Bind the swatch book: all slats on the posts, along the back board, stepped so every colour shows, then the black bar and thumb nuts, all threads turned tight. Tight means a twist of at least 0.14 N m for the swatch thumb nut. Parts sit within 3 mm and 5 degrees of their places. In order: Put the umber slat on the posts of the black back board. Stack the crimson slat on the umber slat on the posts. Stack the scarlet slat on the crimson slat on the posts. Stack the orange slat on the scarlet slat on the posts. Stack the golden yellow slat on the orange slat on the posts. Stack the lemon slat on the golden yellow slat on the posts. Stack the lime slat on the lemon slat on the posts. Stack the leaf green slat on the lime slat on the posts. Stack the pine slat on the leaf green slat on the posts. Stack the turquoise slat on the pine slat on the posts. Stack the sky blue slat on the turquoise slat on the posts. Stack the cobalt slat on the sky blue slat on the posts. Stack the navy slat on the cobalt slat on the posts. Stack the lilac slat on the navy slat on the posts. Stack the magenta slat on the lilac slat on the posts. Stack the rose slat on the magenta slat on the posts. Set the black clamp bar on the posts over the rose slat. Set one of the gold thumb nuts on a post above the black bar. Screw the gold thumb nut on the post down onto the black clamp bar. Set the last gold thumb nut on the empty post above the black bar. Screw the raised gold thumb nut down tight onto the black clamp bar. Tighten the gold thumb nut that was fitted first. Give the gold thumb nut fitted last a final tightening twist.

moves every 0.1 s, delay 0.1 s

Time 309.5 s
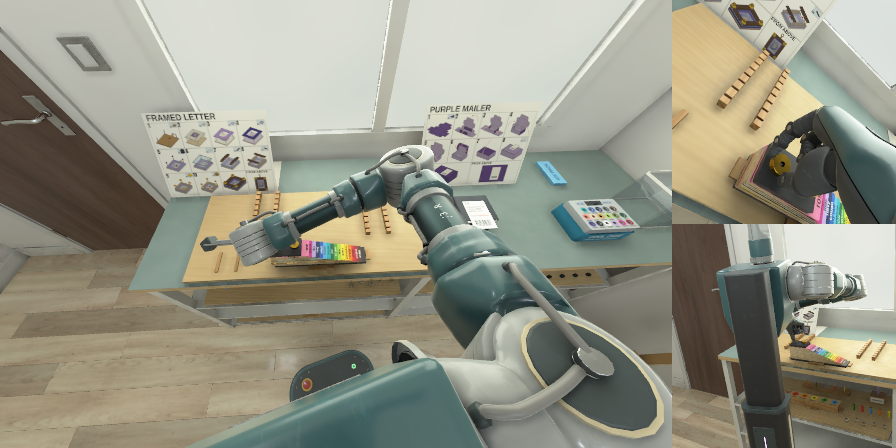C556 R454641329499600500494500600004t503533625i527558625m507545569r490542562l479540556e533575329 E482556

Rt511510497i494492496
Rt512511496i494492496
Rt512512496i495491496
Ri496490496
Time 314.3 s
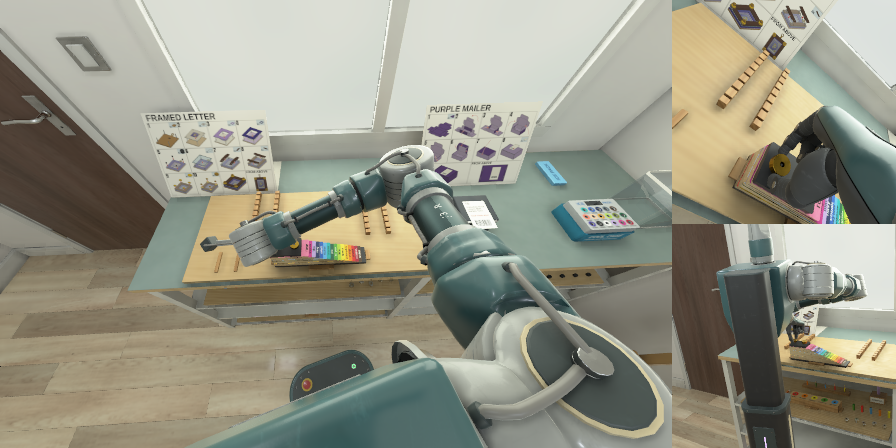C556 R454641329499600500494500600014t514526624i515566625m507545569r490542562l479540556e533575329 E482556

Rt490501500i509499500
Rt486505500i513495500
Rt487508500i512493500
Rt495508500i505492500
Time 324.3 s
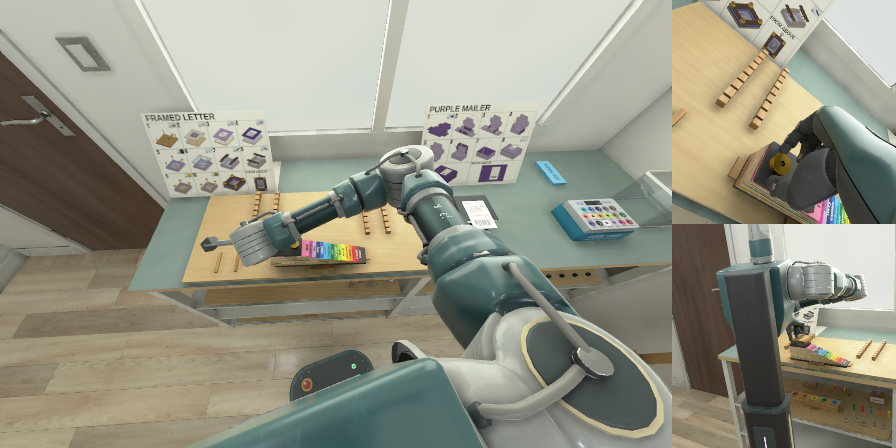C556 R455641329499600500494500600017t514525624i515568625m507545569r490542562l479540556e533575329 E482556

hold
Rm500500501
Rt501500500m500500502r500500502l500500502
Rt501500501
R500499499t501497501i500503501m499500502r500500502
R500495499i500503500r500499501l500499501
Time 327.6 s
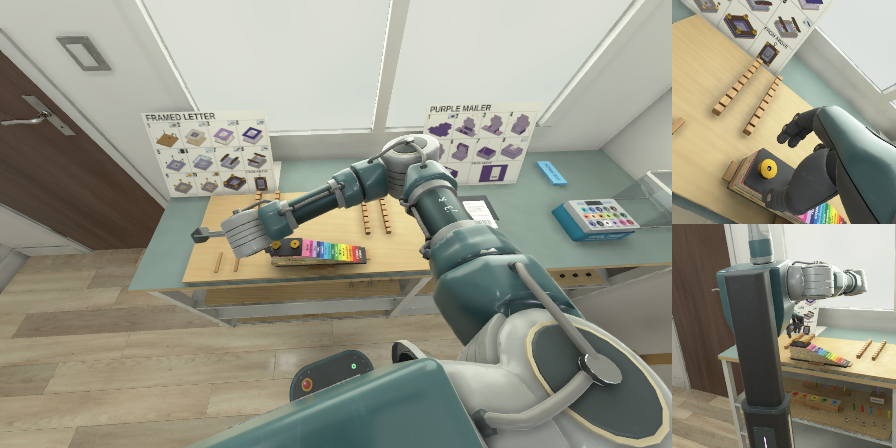C556 R455632329499600500494500600051t515514625i524579626m506583625r490540566l478539559e533570330 E482556

Rt500502500i500497500m500495500
Rm501500500
Rt500506499i500496499m500498499r500500499l501500499
Rt500502500i500500499m500498500r500500501l501500500
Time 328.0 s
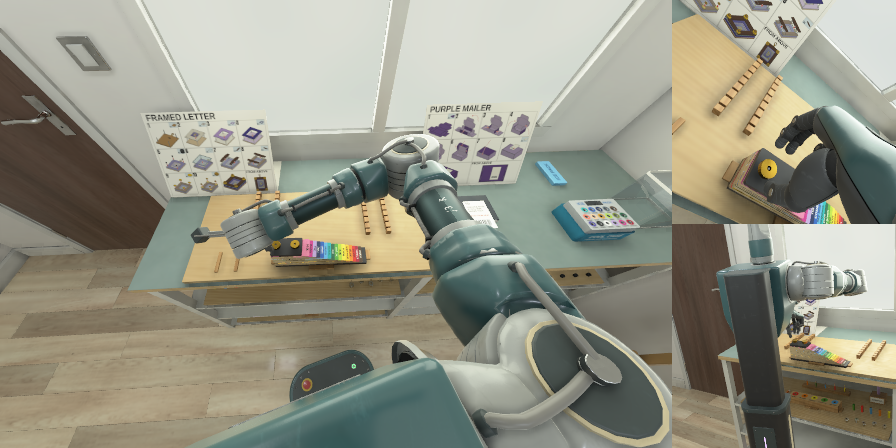C556 R455632329499600500494500600040t515519625i524573625m506575625r490540566l478539559e533570330 E482556

Rt500504500i500499500m500497500r499500500
Rt500499500i500502500m500500501r500500501l500500501
Ri500501501
Rm500501500
hold
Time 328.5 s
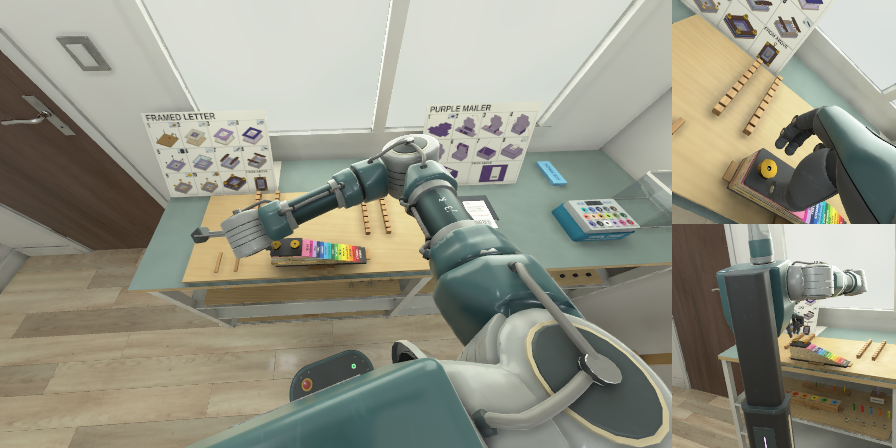C556 R455632329499600500494500600036t515521624i524573625m506573626r490540566l479539560e533570330 E482556

R499501499500498500500
R499503499500495500500
R500506499500490500500
R501509500501486500500
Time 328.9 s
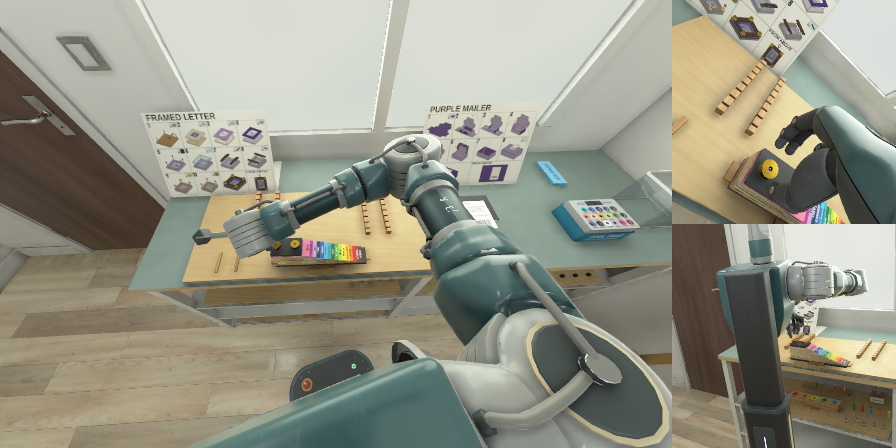C556 R455633329499600500489500599037t515521624i524573626m506573625r490540566l479539560e534570330 E482556

R501510500501485501500
R501510500500485501500
R500510499500488500500e510499500
R500510499500493500500e505499500
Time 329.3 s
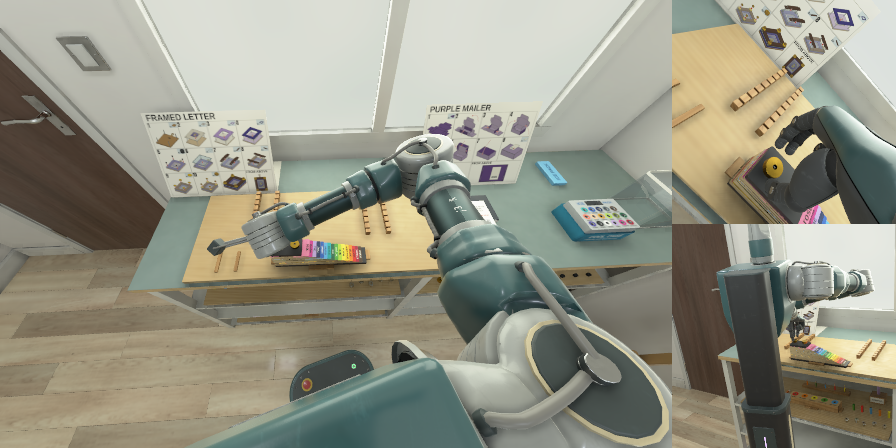C556 R455638330499600500468500595037t515521624i524573626m506573625r490540566l479539560e540570330 E482556

R499508499500497500500
R499507499
hold
hold
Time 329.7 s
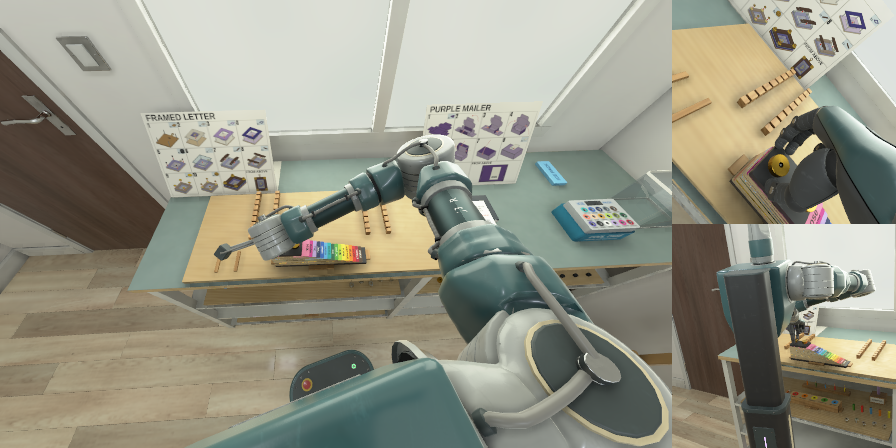C556 R455641330499600500463500593037t515521624i524573626m506573625r490540566l479539560e541571330 E482556

hold
Rt500504500i500494500m500495500
Rt500510500i500489500m500490500
Rt500504500i500498499m500497500
Rt500508499i499496499m500497499r500500499l500500499
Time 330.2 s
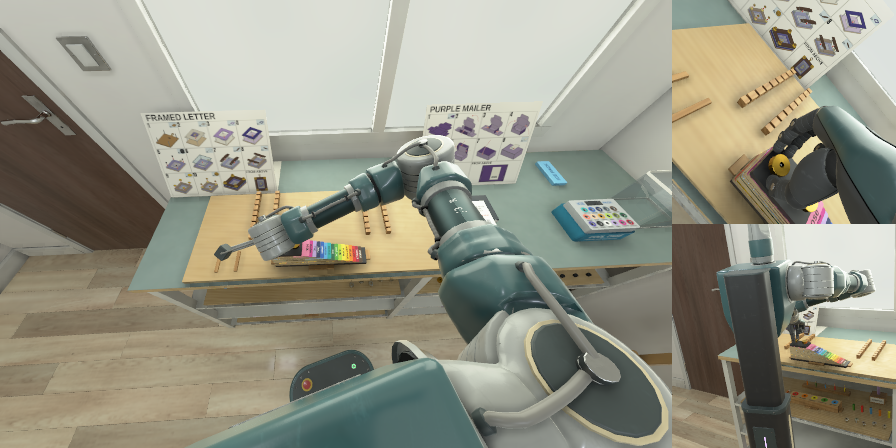C556 R455641330499600500464500593024t515526624i524565626m506566626r490540566l479539560e541571330 E482556

Rt501515496i499493498m500494497r500500497l501500497
Rt502522493i499489497m500490496
Ri499491497r500500497l501501497
Ri499490497m499491497r500500497l501500497
Rr500500497l500500498
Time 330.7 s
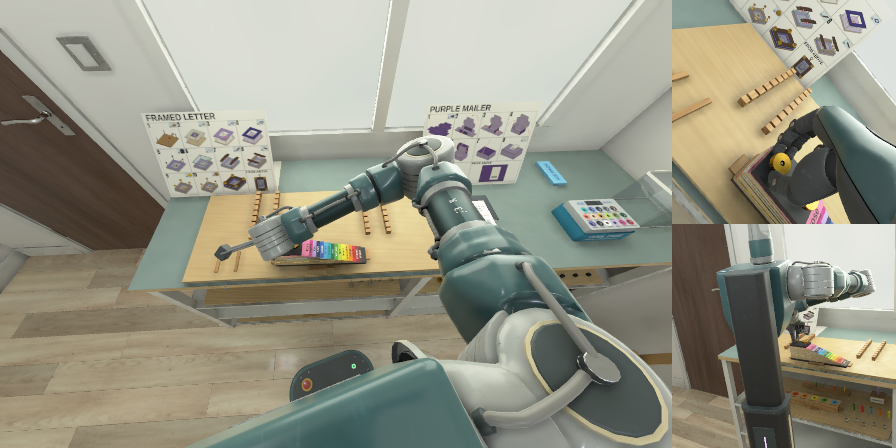C556 R455641330499600500464500593018t515530624i523563625m507564624r490540563l479539557e541571330 E482556

Rr500500497l500500498
Rt502519493m500493497r500500497l500500498
hold
Rr500501498l500501498
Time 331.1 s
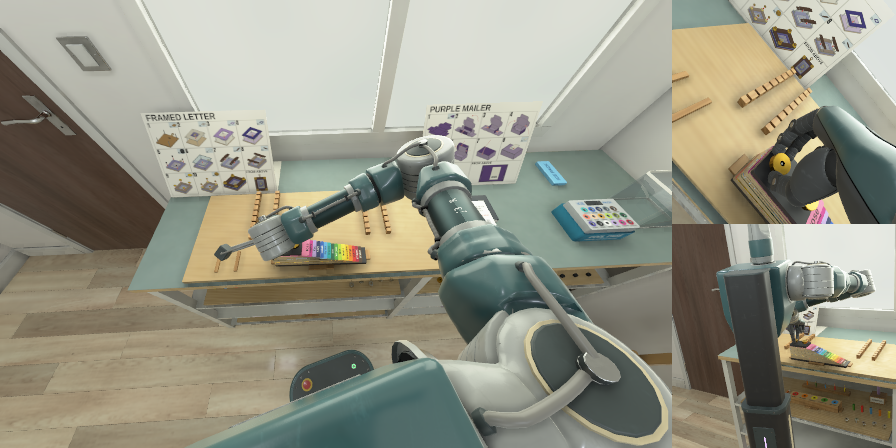C556 R455641330499600500464500593017t515530624i524562625m506563624r491540559l479539553e541571330 E482556

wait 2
R499500499500502500500r499501499l500501499
R499499499500509500500
R499499499500515500500
R499500499500517500500t502519494r500501499l500501500
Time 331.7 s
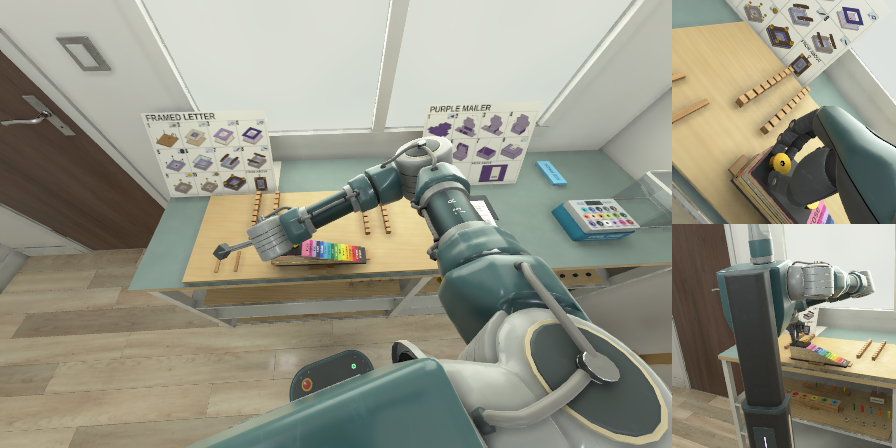C556 R455641330499600500469500595017t515530623i524562625m506564624r490541557l478541551e540572330 E482556

R500499499500516500500
R500499499500514500500e489504499
R500499499500511499500t507519494m500491497r500501499
R500499499501510499500
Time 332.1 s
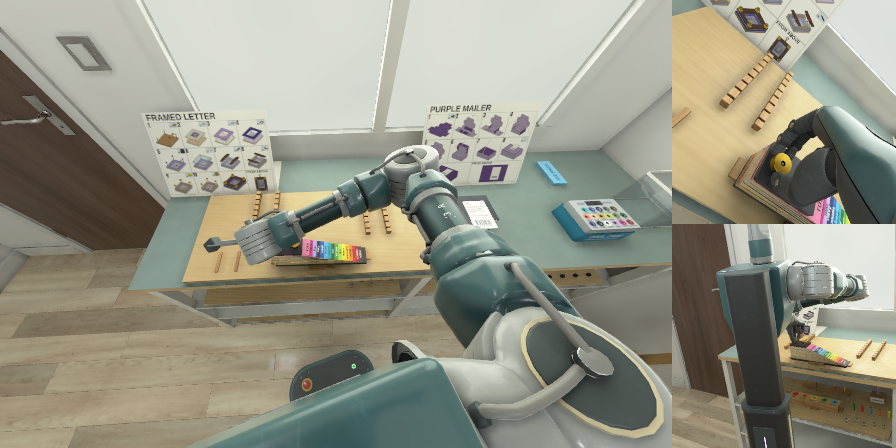C556 R455641330498600500491500600017t511531623i524561624m506564624r490542556l478542551e535575329 E482556

R500499499500509500500
R500499499500506500500t509520494
R500499499500504500500
R500499499500504500500t510520493
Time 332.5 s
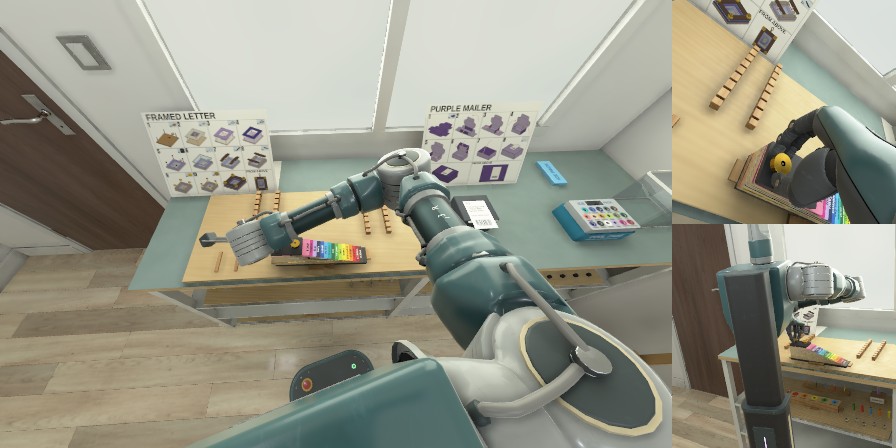C556 R455641330499600500503500600017t511531623i524561624m507565625r490543556l478542551e532577329 E482556

R500499499500504500500
R500499499500503500500t511520493i497492497m499490496
R500499499500503500500
R500499499500504500500
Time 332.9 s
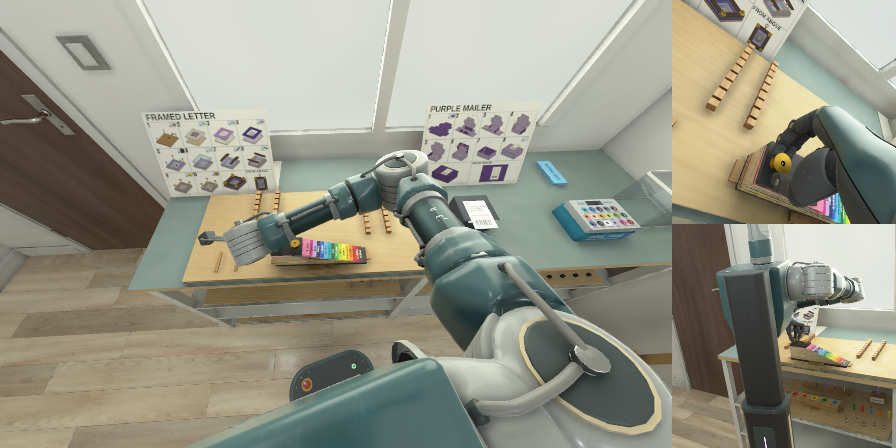C556 R455641330498600500507500600017t511531623i524561625m507565625r490543556l478542551e531577328 E482556

R500500499500499500500t511520493
hold
Rt503517494
hold
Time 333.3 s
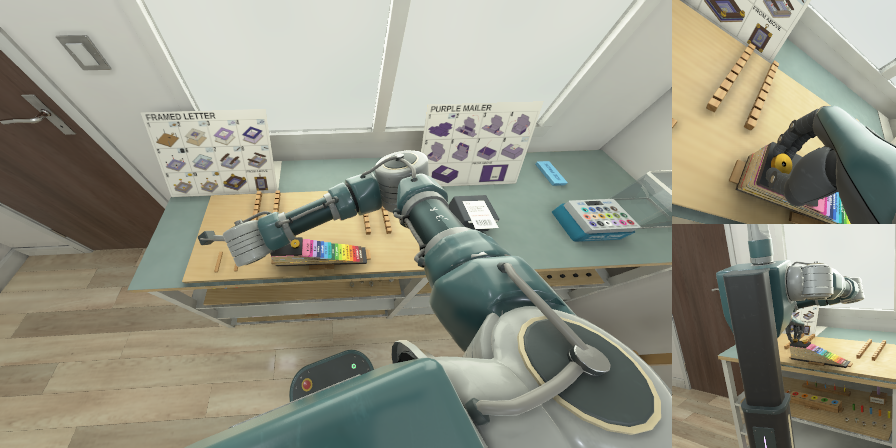C556 R455641330498600500507500600016t519532623i523561624m506565625r490543556l478542551e532578328 E482556

hold
R501499499500498499500t501517494
R502499499500495499500
R502500499500492500500
R503500499500490499500t500513496i499494498m500492497
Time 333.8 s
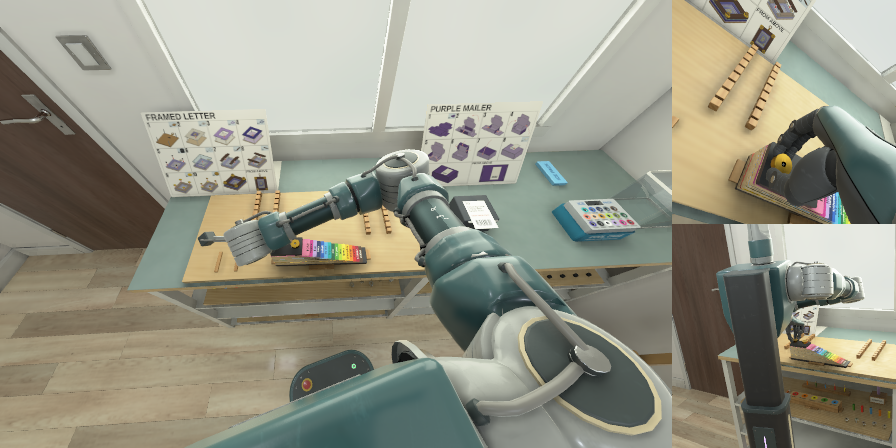C556 R455641330499600500503500600016t519532623i523561624m506565625r490543556l478542551e532577328 E482556

R503499499500491499500t500505499i500498499m500498499
R502500499500495500500t499500500i500501500m500501500
R502500499500497500500t498499500m500502500
Rt498498500i500501500m500502500
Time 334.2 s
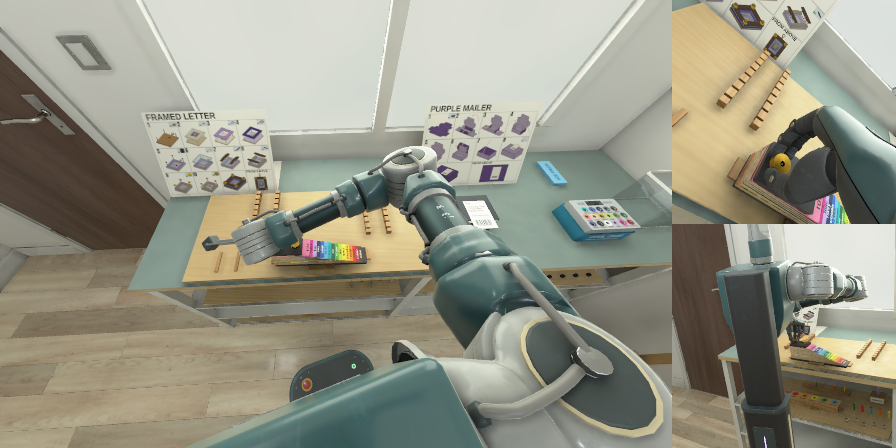C556 R455641330499600500492500600018t521531624i523563625m506565624r490543556l478542551e535576329 E482556

R501500499500498500500t498498500i500502500m500503500
R500499499500497500500t498494500i500506500m500506500r500499501l500499501
R500494498501495500500t496492500i500508500r500499502l500500503
R501490498501492500500t496493500i500507500r500498506l500499504e507489503
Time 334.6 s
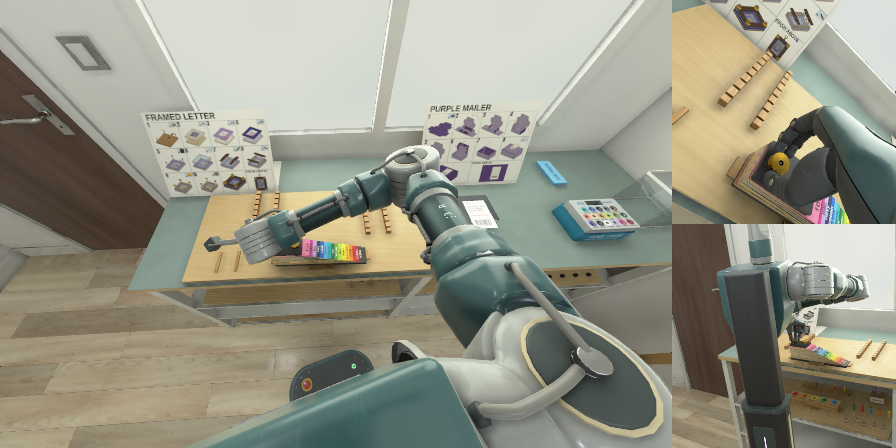C556 R456641330499600500489500599026t519527624i523566625m506569625r490543556l478542551e536575329 E482556

R507489499500490500500t497497501i500503501m500502501r500499504l501497504e515487503
R514491499499489500500l501498505e523487502
R523493500500489500500r500500502
R528495500500490500500
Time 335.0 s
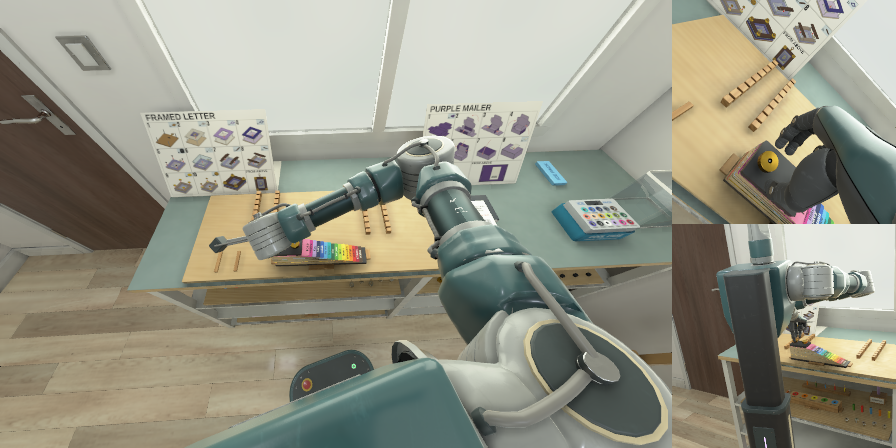C556 R459637330499600500476500597037t515520625i524573626m506573625r490541561l478539557e542570330 E482556

R524497500500493500500r500500502l500500502
R516499499500495500500r500500502
R507499498r500500502
R501499499r500500502
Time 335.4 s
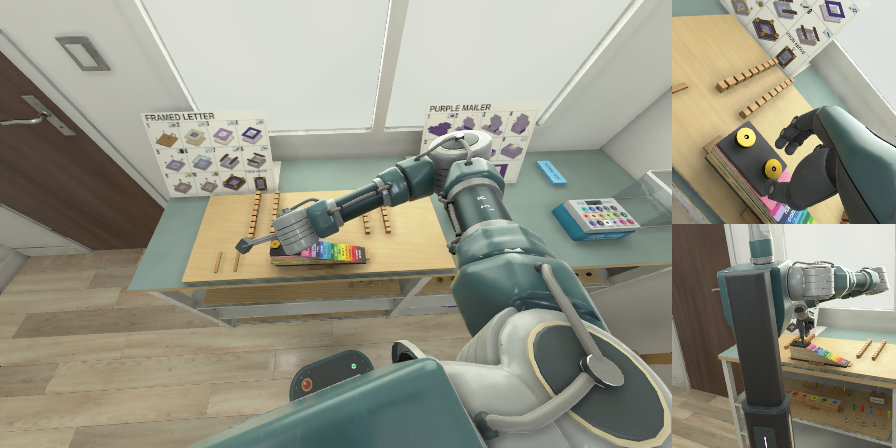C556 R468635330499600500464499593037t515521625i523573626m506573625r490541564l478539560e555568329 E482556

hold
Rr500499501
hold
R499504499
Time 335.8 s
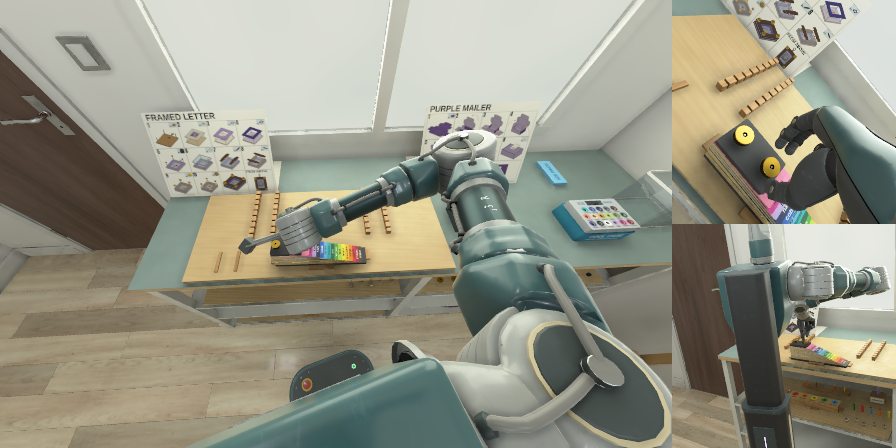C556 R469635330499600500464500593037t515521625i523573626m506573625r490540566l478539560e556567329 E482556

R499508499
R499510499
R499510499e499502500
R499508499
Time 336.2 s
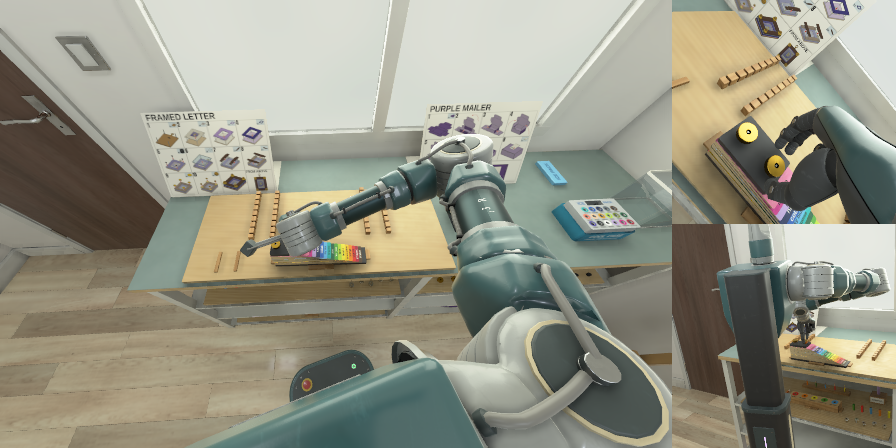C556 R469639330499600500464500593037t515521625i523573626m506573625r490540566l478539560e555569329 E482556

R500505499
R500503499
hold
hold
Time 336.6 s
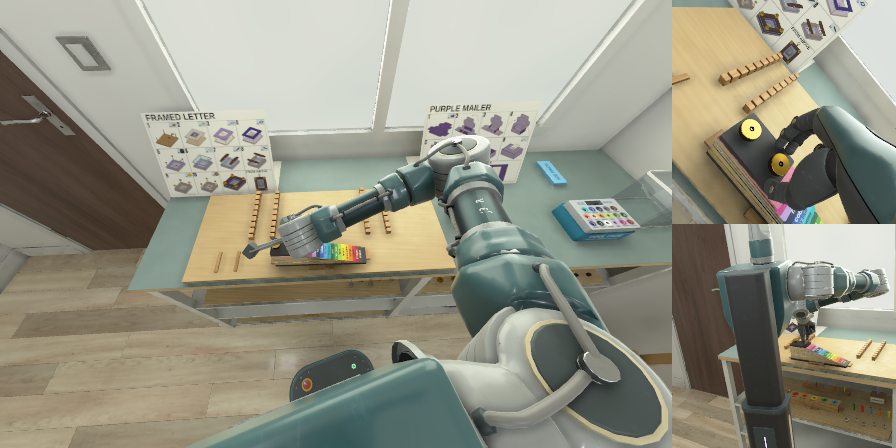C556 R469641330499600500464500593037t515521625i523573626m506573625r490540566l478539560e555570329 E482556

hold
Rt500507500i500493500m500494500
Rt500512500i500488500m500488500
Rt500505499i500497499m500498499
Rt501512497i499495498m500495498r500501498l501500498
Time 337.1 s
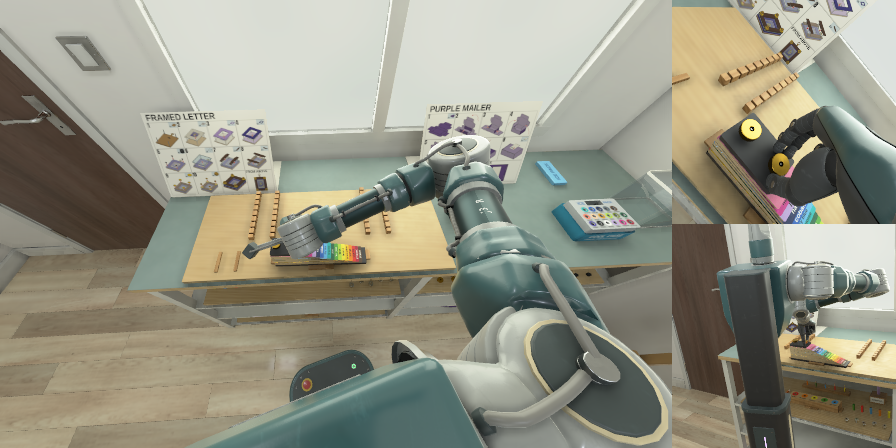C556 R469641330499600500464500593022t515528625i524564626m506565626r490540566l478539560e555570329 E482556

Rt501518494i499493497m499494497r500500497
Rt502522493i499490498m499491497r500500497l501500497
Rt502520493i499491497r500500497
Rt502520493i499490497m500492497r500500497l501500497
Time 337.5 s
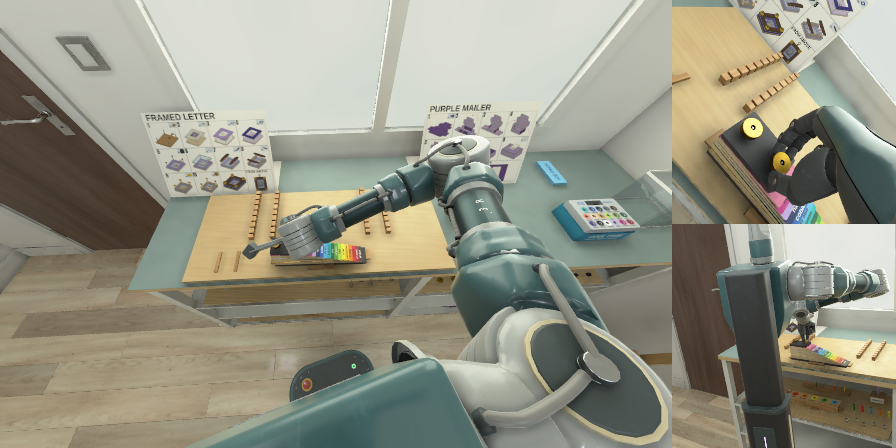C556 R469641330499600500464500593018t515531624i524563625m506564624r490540563l479539557e555570329 E482556

Rr500500497
Rr500500497l500500498
Rr500501497l500500498
hold
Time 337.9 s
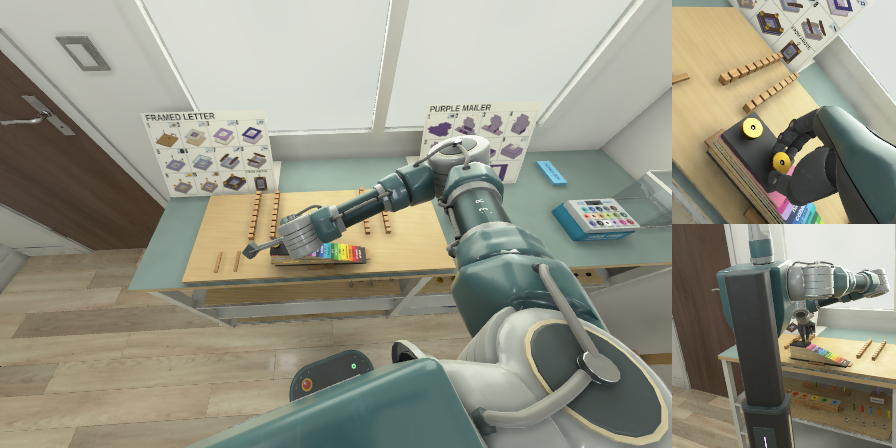C556 R469641330499600500464500593017t515531624i524563625m506564624r491540559l479539554e555570329 E482556

Rl500501498
R499499499500504500500i498490497r499501499
R499499499500511500500
R499499499500515499500
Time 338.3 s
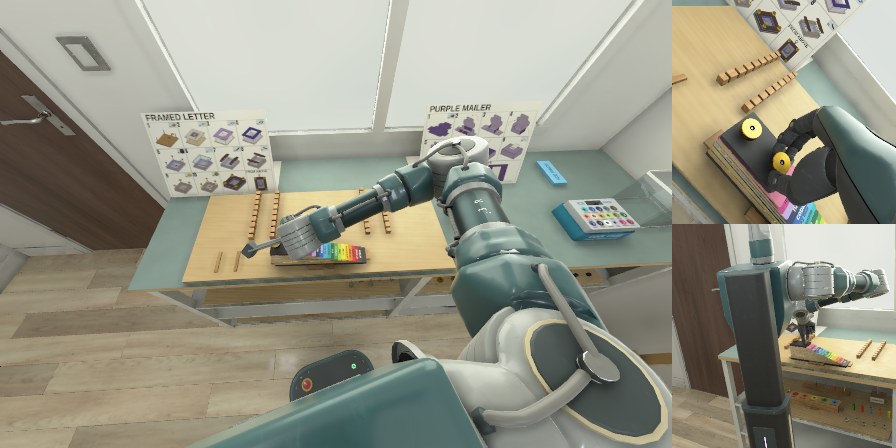C556 R469641330499600500468500595017t515531624i524563625m506564624r490541557l479540552e554570329 E482556

R499499499500517499500r500501499l500501499
R500499499500516500500
R500499498500513500500t507520493r500501499l500501499
R500499499500511500500e490501501
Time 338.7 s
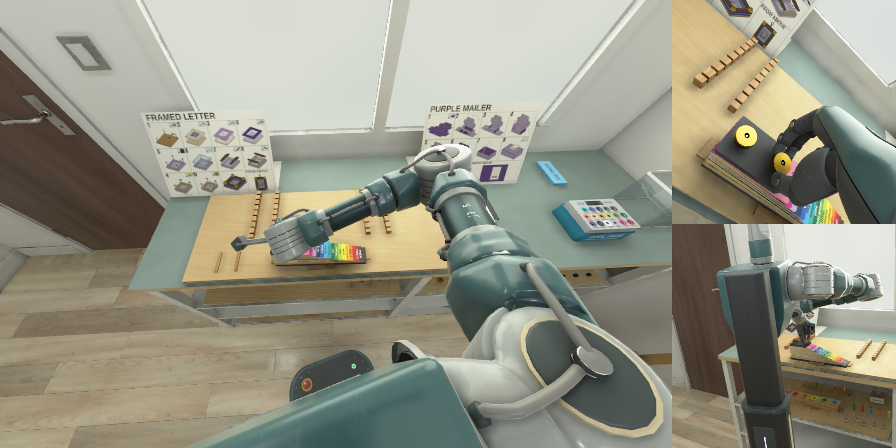C556 R469641330499600500491500600017t511531623i524562625m506565624r490542556l478541551e550574329 E482556

R500499499501510499500
R500499499501508499500t509520493r500501500
R500499499500506500500
R501499499500504500500t510520493m499490496
